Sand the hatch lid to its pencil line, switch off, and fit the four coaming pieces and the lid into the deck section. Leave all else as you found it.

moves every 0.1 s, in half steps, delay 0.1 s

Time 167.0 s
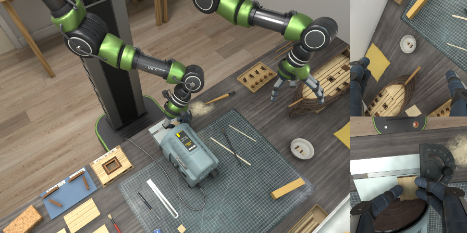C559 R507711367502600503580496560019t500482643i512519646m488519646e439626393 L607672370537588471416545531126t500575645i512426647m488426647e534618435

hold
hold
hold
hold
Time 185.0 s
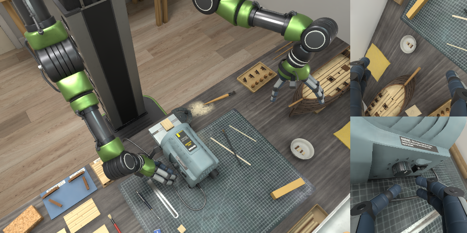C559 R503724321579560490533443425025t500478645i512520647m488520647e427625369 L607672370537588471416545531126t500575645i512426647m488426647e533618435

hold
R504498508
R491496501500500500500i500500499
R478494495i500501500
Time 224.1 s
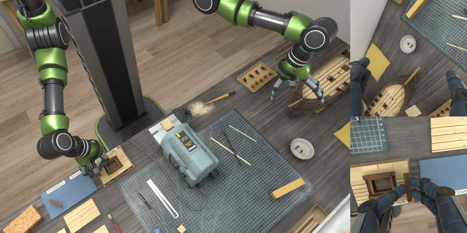C559 R437719325499599483420489442003t500489644i512509647m488509646e405633403 L607672370537588471416545531126t500575645i512426647m488426647e533618435

R515516513
Rt500518492i500482491m500483492
hold
hold
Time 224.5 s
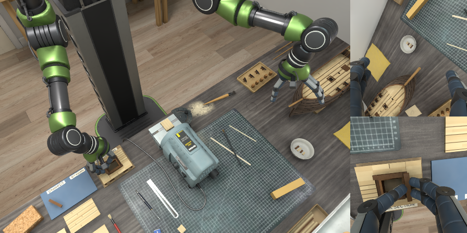C559 R439722326499598483420489441003t500489644i512509647m488509646e405633403 L607672370537588471416545531126t500575645i512426647m488426647e533618435

hold
R497504501503502497500
R496510501506504494500
R496512499
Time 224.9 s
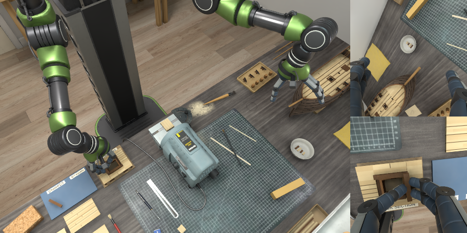C559 R439722327500599483420490441003t500489644i512509647m488509646e405633403 L607672370537588471416545531126t500575645i512426647m488426647e533618435

R496512501
R497508503503502499500
R496506505502502501500
R497502503506500506500
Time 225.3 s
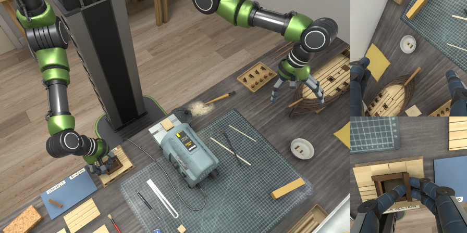C559 R439724327502599486419493442003t500489644i512509647m488509646e405633402 L607672370537588471416545531126t500575645i512426647m488426647e533618435

R499504502513500511500
R500506500519500514500
R501508498519500514500
R503506499513500511500
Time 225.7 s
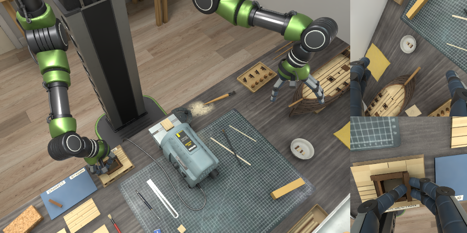C559 R439725327497600492419493442003t500489644i512509647m488509646e407633397 L607672370537588471416545531126t500575645i512426647m488426647e533618435

hold
R501504503
R501504503t500517493
R503504505
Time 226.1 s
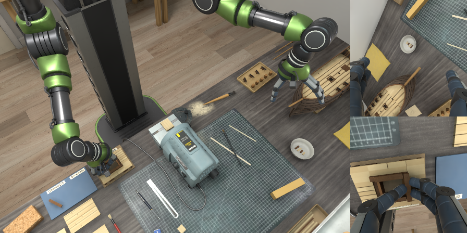C559 R439725327493600496419492442003t500489644i512509647m488509646e407633394 L607672370537588471416545531126t500575645i512426647m488426647e533618435

hold
hold
hold
hold
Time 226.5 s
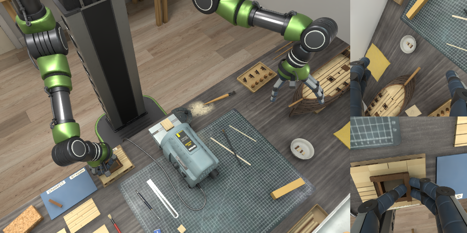C559 R439725327493600496419492442003t500489645i512509646m488509646e407633394 L607672370537588471416545531126t500575645i512426647m488426647e534618435

Rt500513494i500486494m500487494
Rt500505498i500495498m500495498
Rt500499500i500501500m500501500
Rt500498500i500502500m500502500
Rt500497500i500503500m500503500
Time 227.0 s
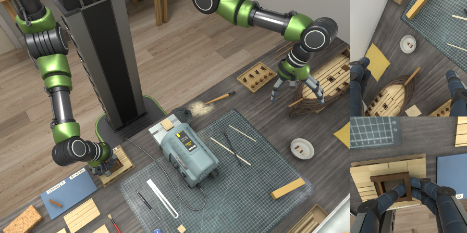C559 R440725327493600496419492442006t500487645i512510646m488511647e407633394 L607672370537588471416545531126t500575645i512426647m488426647e534618435

Rt500496500i500504500m500504500
R499502502t500496500i500507500m500506500
Ri500507501m500506500
R499500502i500507501m500506501
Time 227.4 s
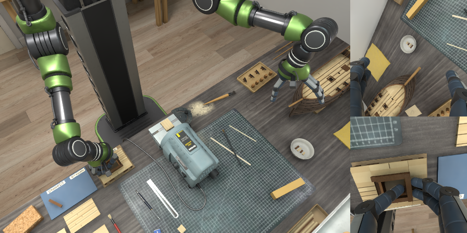C559 R440726327493600497419492441014t500483645i512514645m488514646e407633394 L607672370537588471416545531126t500575645i512426647m488426647e534618435

R497490501i500507501m500505501
R497480501i500506502m500504501
R497480501i500502501m500501500
Ri500498500m500499500
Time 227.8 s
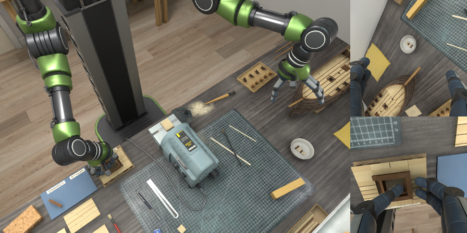C559 R440724327493600497419492441020t500482645i512520647m488519647e407633395 L607672370537588471416545531126t500575645i512426647m488426647e533618435

Rm500498500
Rm500498500
Ri500498500
Rm500499500
R496496499i500499500
R485480489500496500500t500503499i500497499m500497499
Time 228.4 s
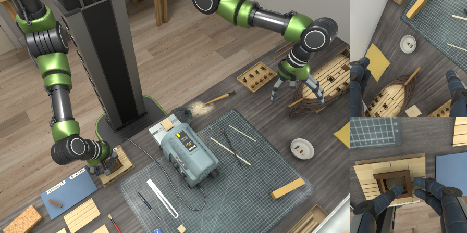C559 R440723327493600497419492441017t500482645i512517647m488517647e407633396 L607672370537588471416545531126t500575645i512426647m488426647e533618435

R467466477500492500500t500499500i500499500m500499500
R439466455501480498500t500502499i500497499m500498499
R412476434501468498500t500499501i500501501m500500501
R389488419501458498500
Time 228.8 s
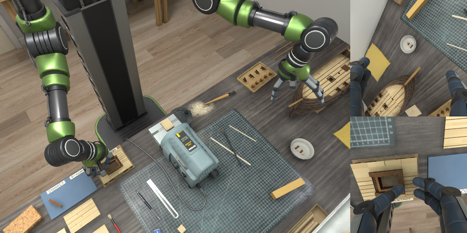C559 R434719323494600496423493437015t500483645i512515646m488515646e407632392 L607672370537588471416545531126t500575645i512426647m488426647e533618435

R379496411498454499500
R373498409498452499500
R373500409497452501500
R384504417499454502500
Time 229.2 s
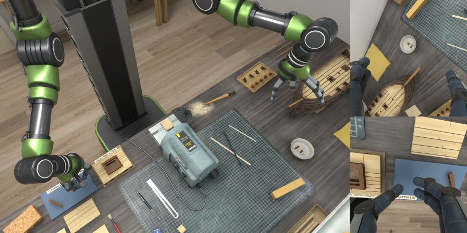C559 R416718309496600494440493420016t500483646i512516647m488516647e406630377 L607672370537588471416545531126t500575645i512426647m488426647e533618435

R401512429499460502500
R425526447499472502500
R447536462
R469530480
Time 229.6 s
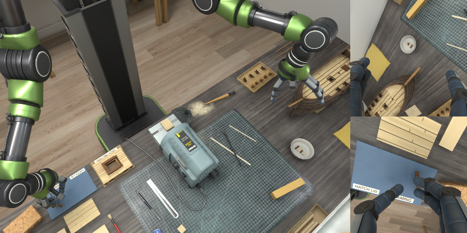C559 R401721298497600493457492410016t500483646i512516647m488516647e402625362 L607672370537588471416545531126t500575645i512426647m488426647e533618435

R484518491
hold
hold
hold
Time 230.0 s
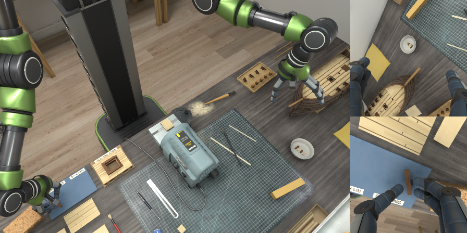C559 R399724296497600493459492409016t500483646i512516647m488516647e401623358 L607672370537588471416545531126t500575645i512426647m488426647e533618435

R499498502
R499500502
R500510500500498500500
R500518500500496500500
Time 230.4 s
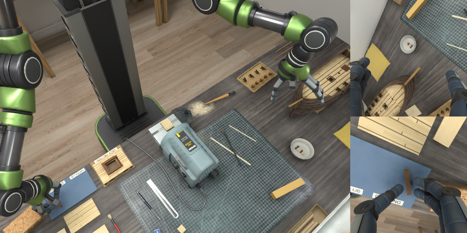C559 R398725296497600493459492409016t500483646i512516647m488516647e401623358 L607672370537588471416545531126t500575645i512426647m488426647e533618435

R500526500
R501526503
R499518502
hold
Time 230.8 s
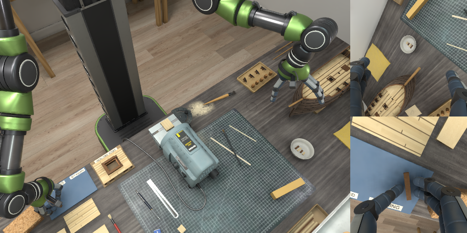C559 R399729296497600493460492409016t500483645i512516647m488516647e400620353 L607672370537588471416545531126t500575645i512426647m488426647e533618435

hold
Rt500504500i500495499m500495499
Ri500494499m500494499
Rt500504500
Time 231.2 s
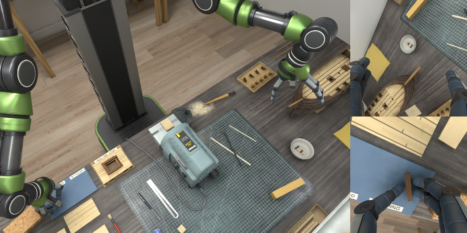C559 R399729296497600493460493409012t500484645i512513647m488513647e400619352 L607672370537588471416545531126t500575645i512426647m488426647e533618435

Rt500505500i500495500m500495500
Rt500505500i500496500m500496500
Rt500505500i500496500m500496500
Rt500504498i500498499m500497499
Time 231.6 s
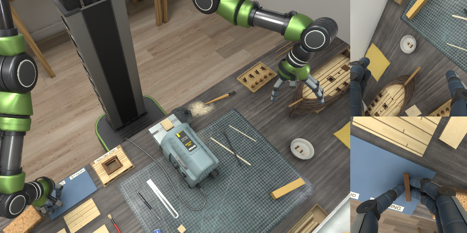C559 R399729296497600493460493408007t500485646i512509647m488509647e400619352 L607672370537588471416545531126t500575645i512426647m488426647e533618435

Rt500512494i500492496m500492496
Rt500520490i500487493m500486493
Rt500521489i500485492m500485492
Rt500519491m500484492
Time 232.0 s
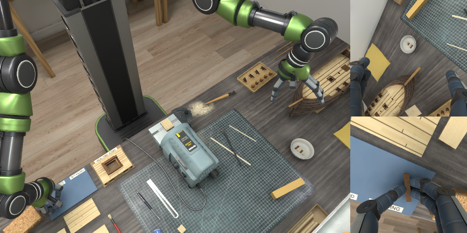C559 R399729296497600493460492409003t500488644i512509646m488508646e400619352 L607672370537588471416545531126t500575645i512426647m488426647e533618435

Rt500518492i500485493
Rt500517492i500484493
hold
hold
R503470505
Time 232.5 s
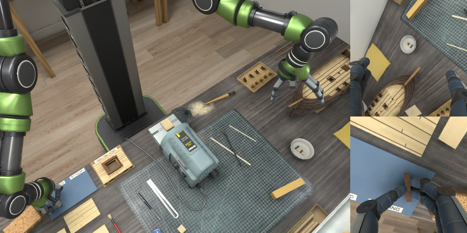C559 R399729296497600493460492409003t500488644i512509646m488508646e400619352 L607672370537588471416545531126t500575645i512426647m488426647e533618435

R508444509500498500500
R519428519502484501500
R531434529504464501500
R544452539508438502500
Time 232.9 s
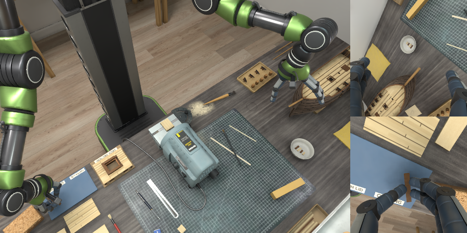C559 R401721298497600493466493406003t500488644i512509646m488508646e402625362 L607671370537588471416545531126t500575645i512426647m488426647e533618435

R558472543510416503500
R565486548511402504500
R568494551514394502500
R569496553513392500500
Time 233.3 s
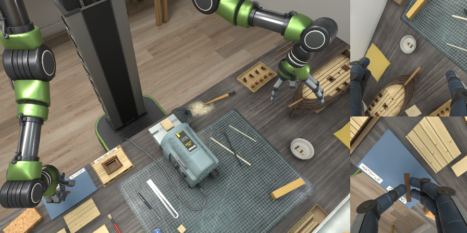C559 R410718304498600497514498401003t500488644i512509646m488508646e408627368 L607672370537588471416545531126t500575645i512426647m488426647e533618435

R568498557513392500500
R570498558511392497500
R570498558511392497500
R568498555512392495500t500516493i500484492m500483491
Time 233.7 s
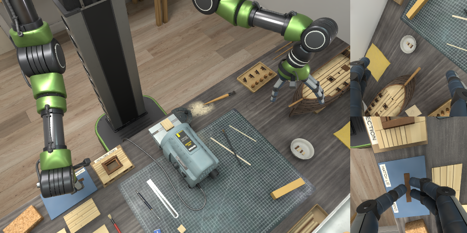C559 R421717313499600503566503425003t500488644i512509646m488508646e412629375 L607672370537588471416545531126t500575645i512426647m488426647e533618435

R569500553513392493500
R568500555513392492500
R569500553512392489500
R568498555512392489500
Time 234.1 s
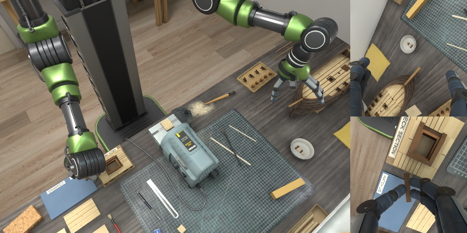C559 R432718321499600509596503474003t500488644i512509646m488508646e414631384 L607672370537588471416545531126t500575645i512426647m488426647e533618435

R567498555511392487500
R565498552509394484500
R561500551509400484500
R553504544509412486500
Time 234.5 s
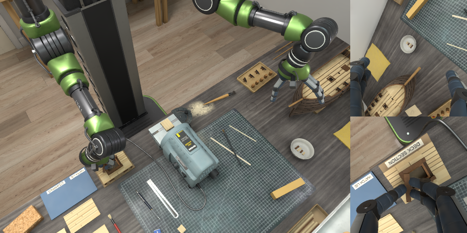C559 R443717329500599514595496530003t500488644i512509646m488508646e411632392 L607672370537588471416545531126t500575645i512426647m488426647e533618435

R543508537506428487500
R536520530505452491500
R529528526
R521524519
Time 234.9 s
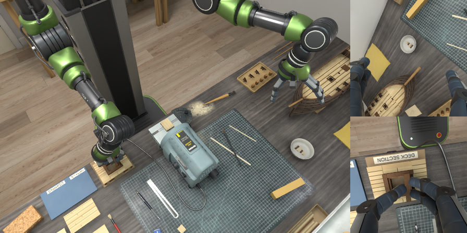C559 R449720335499598518581490558003t500488644i512509646m488508646e410633395 L607672370537588471416545531126t500575645i512426647m488426647e533618435

R512514510
hold
hold
hold
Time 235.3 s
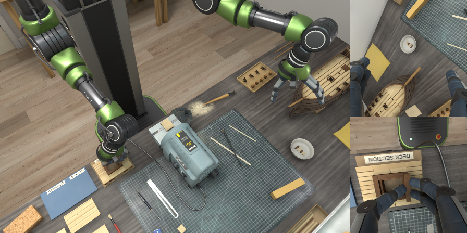C559 R451722336500598518580490559003t500488644i512509646m488508646e410633395 L607672370537588471416545531126t500575645i512426647m488426647e533618435

R499506502496498501500
R499512502495496503500
R499514502494496505500
R500512500
R503508499497498501500
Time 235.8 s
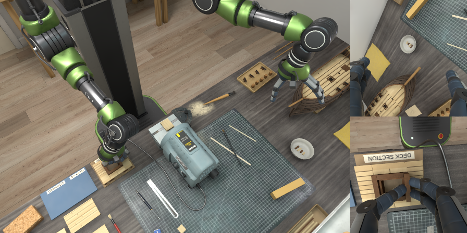C559 R451724336498599515579492561003t500488644i512509646m488508646e411632395 L607672370537588471416545531126t500575645i512426647m488426647e533618435

R503504497
R501502498494500494500t500516493i500483491
R498504499487500489500
R495506503481500486500
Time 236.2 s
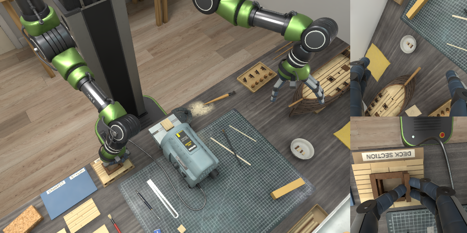C559 R452725335500599513579493561003t500488644i512508646m488508646e410633395 L607672370537588471416545531126t500575645i512426647m488426647e533618435

R494508505481500486500
R494506505487500489500
hold
R496502501
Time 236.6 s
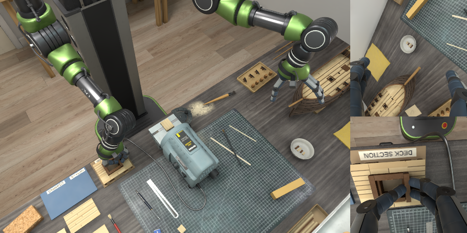C559 R451725335506600504578493562003t500488644i512508646m488508646e406633400 L607672370537588471416545531126t500575645i512426647m488426647e533618435

hold
R494502500
R494502500
hold
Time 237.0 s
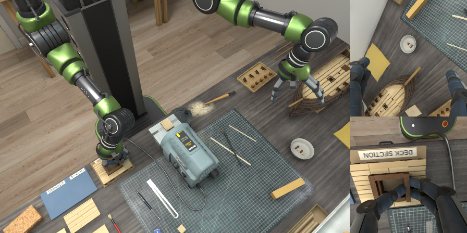C559 R451725335506600504578493562003t500488644i512508646m488508646e406633400 L607672370537588471416545531126t500575645i512426647m488426647e534618435

hold
hold
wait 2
Rt500508497i500492496m500491496
Rt500501500i500499500m500499500
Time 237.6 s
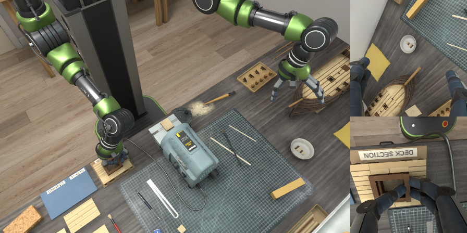C559 R451726335506600504578493562003t500488644i512508646m488508646e406633400 L607672370537588471416545531126t500575645i512426647m488426647e533618435

Rt500498500i500501500m500501500
Rt500497500i500502500m500503500
Rt500497500i500503500m500503500
Rm500503500
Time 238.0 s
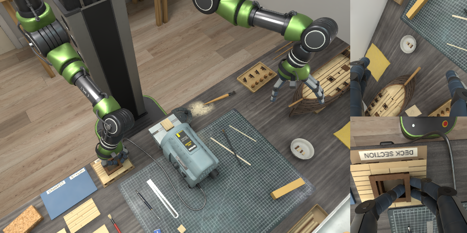C559 R451726335506600504578493562008t500485645i512510646m488510646e406633400 L607672370537588471416545531126t500575645i512426647m488426647e533618435

Rt500500499i500503500
Rm500503500
R497494501
R497484501t500501500
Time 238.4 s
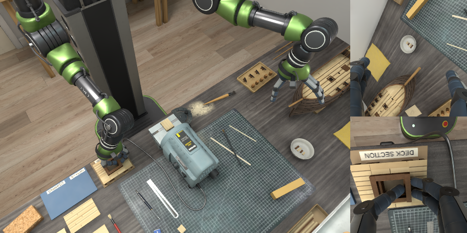C559 R451726335506600504578493562011t500485644i512513645m488512645e406633400 L607672370537588471416545531126t500575645i512426647m488426647e533618435

R497480501t500500501i500503501m500503501
R499482502t500499502m500503501
Rt500498501
Rt500498501
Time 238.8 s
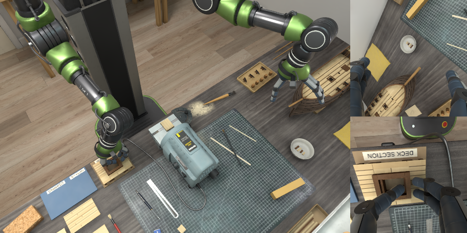C559 R451723335506600504578493562014t500484645i512515646m488515646e405633401 L607672370537588471416545531126t500575645i512426647m488426647e533618435

Ri500501500m500501500
R498500499
Ri500501500m500501500
R501484503
R506456508
R524432524t500491500i500509500m500508500
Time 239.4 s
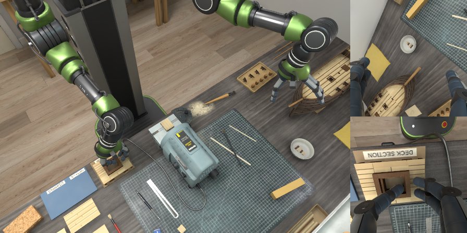C559 R451721335506600504578493562016t500483645i512516646m488516646e404633401 L607672370537588471416545531126t500575645i512426647m488426647e533618435

R554420547497500501500t500487500i500513500m500513500
R585422571
R608432589497502503500
R625446596499502504500m500503500
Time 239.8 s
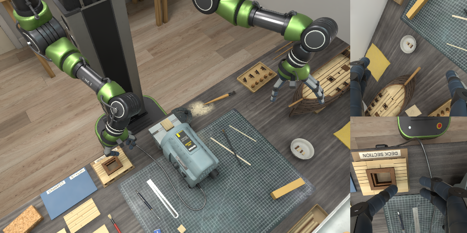C559 R461709344505600502578495562040t500471646i512528646m488528647e403633402 L607672370537588471416545531126t500575645i512426647m488426647e533618435

R634462599499504504500
R639478599
R638490594499502504500
R626502584
